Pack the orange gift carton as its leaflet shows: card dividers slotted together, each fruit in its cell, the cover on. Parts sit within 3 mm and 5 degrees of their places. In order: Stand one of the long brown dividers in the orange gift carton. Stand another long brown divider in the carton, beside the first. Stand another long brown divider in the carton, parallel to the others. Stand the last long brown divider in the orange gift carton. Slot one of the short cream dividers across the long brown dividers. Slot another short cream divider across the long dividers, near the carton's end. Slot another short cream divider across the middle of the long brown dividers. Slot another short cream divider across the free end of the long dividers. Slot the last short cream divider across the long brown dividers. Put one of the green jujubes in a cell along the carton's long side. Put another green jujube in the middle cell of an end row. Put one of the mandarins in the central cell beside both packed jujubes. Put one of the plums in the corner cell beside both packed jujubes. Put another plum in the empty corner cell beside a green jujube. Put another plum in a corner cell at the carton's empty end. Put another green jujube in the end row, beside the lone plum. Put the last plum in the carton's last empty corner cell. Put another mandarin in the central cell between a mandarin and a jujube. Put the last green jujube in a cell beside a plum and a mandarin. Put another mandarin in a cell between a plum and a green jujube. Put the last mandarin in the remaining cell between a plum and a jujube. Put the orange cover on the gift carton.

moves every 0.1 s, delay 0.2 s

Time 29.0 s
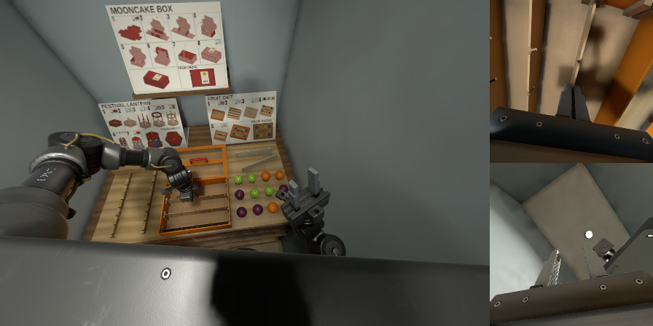C556 R530571288471406519416515449040e561639206 L436693325500600500488500599002e389585313

L501500500500500500510
L500500500500500500508
hold
hold
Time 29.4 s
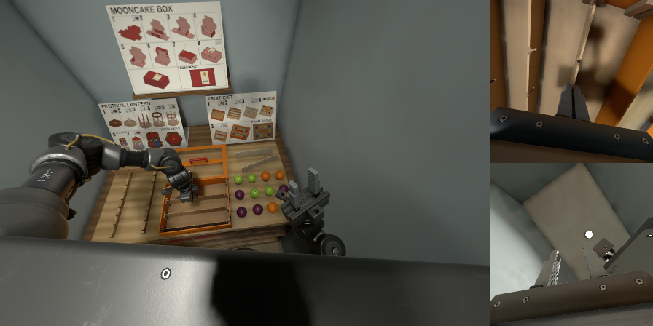C556 R530571288471406519416515449040e561639206 L436693326500600500487500599002e389585313

L500492500
L501477500e497484506
L491466505500503500500
L472464512499507500500
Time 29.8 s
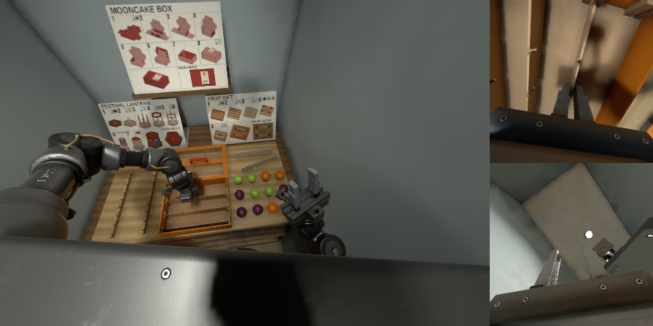C556 R530571288471406519416515449040e561639206 L436691325500600500488500599010e388583313

L453473518499515501500
L443485521500523500500
L439495522500529500500
L440499520500531500500e478483486
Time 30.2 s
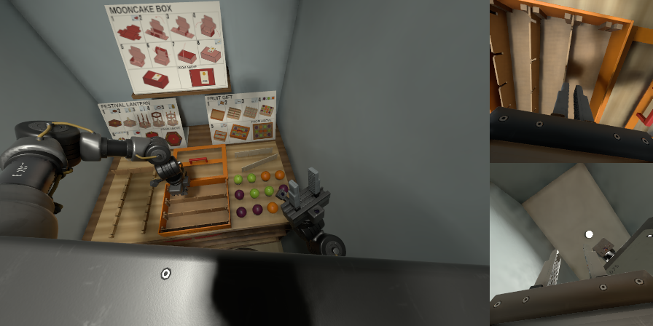C556 R530570288472406519416515449040e560639206 L424679330499600500501500600010e378572310

L442500515500532500500
L441499506500532500500
L441499494500532500500
L443499485501532500500
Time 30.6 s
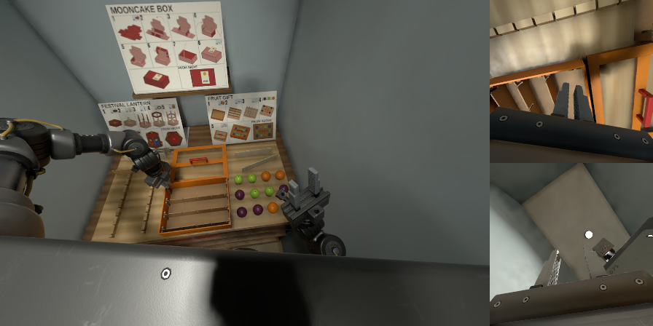C556 R530571288471406519416515449040e561639206 L401679337500600500541500591010e369566304

L444500476500533500500e471493466
L447499470500533500500e471495462
L451499465500532500500e471496457
L453498461500532500500
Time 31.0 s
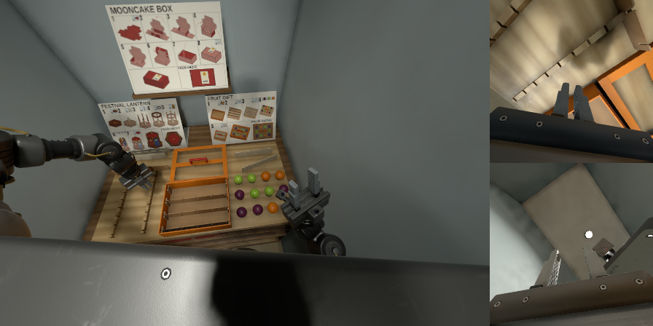C556 R530571288471406519416515449040e561639206 L379678331500600500576500565010e359563292

L456498458500532500500
L458498456500532500500
L459499454500532500500
L461499453500532500500
